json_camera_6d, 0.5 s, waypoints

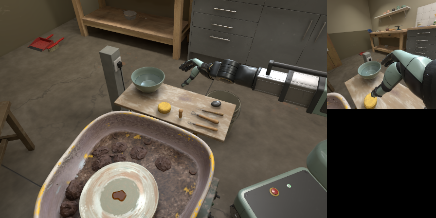R 88 -148 970, -67 42 61, -1 -83 56, 86, tips 15 -4 124, 21 97 126, 4 98 125, -12 98 122. Camera 794, 0 -71 -70
{"arm": {"position": [0.088, -0.148, 0.970], "rotation": [-0.738, -0.368, -0.565, -0.012, -0.831, 0.557], "gripper": 0.086, "thumb": [0.015, -0.004, 0.124], "index": [0.021, 0.097, 0.126], "middle": [0.004, 0.098, 0.125], "ring": [-0.012, 0.098, 0.122]}}

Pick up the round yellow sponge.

{"arm": {"position": [0.088, -0.075, 1.041], "rotation": [-0.739, -0.368, -0.565, -0.012, -0.831, 0.557], "gripper": 0.086, "thumb": [0.015, -0.004, 0.124], "index": [0.021, 0.097, 0.126], "middle": [0.004, 0.098, 0.125], "ring": [-0.012, 0.098, 0.122]}}
